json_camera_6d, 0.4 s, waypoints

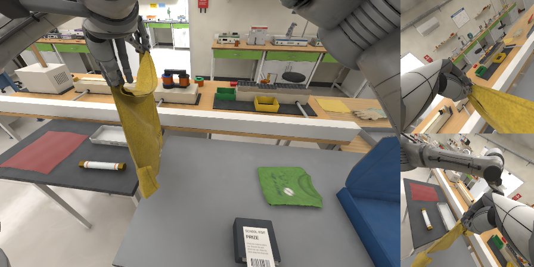R -175 -108 330, -12 61 78, -52 -71 47, 0, tips 19 53 132, 27 61 136, 7 56 135, -11 52 131. L -197 -279 532, 16 58 80, -53 73 -43, 0, tips 19 -54 131, 27 -63 137, 6 -59 135, -11 -53 131. Base. Head 9 40. Camera 637, 0 -76 -65
{"right": {"position": [-0.175, -0.108, 0.330], "rotation": [-0.845, 0.348, -0.406, -0.521, -0.710, 0.474], "gripper": 0.000, "thumb": [0.019, 0.053, 0.132], "index": [0.027, 0.061, 0.136], "middle": [0.007, 0.056, 0.135], "ring": [-0.011, 0.052, 0.131]}, "left": {"position": [-0.197, -0.279, 0.532], "rotation": [0.832, 0.356, -0.426, -0.532, 0.731, -0.427], "gripper": 0.000, "thumb": [0.019, -0.054, 0.131], "index": [0.027, -0.063, 0.137], "middle": [0.006, -0.059, 0.135], "ring": [-0.011, -0.053, 0.131]}, "base": [0.000, 0.000, 0.000], "head": [0.149, 0.700]}

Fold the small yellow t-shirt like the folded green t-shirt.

{"right": {"position": [-0.199, -0.103, 0.335], "rotation": [-0.834, 0.357, -0.420, -0.539, -0.688, 0.486], "gripper": 0.000, "thumb": [0.023, 0.085, 0.112], "index": [0.020, 0.035, 0.124], "middle": [0.006, 0.045, 0.129], "ring": [-0.011, 0.052, 0.131]}, "left": {"position": [-0.203, -0.280, 0.544], "rotation": [0.835, 0.358, -0.419, -0.531, 0.725, -0.439], "gripper": 0.000, "thumb": [0.022, -0.083, 0.113], "index": [0.020, -0.036, 0.124], "middle": [0.006, -0.047, 0.129], "ring": [-0.011, -0.053, 0.131]}, "base": [0.000, 0.000, 0.000], "head": [0.147, 0.701]}
